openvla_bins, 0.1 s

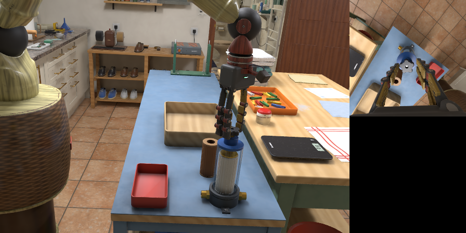R 158 31 893, -5 93 37, -77 20 -60, 54. Base. Camera 597, 5 -93 -37

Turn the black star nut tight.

128 128 128 129 118 124 104 128 128 128
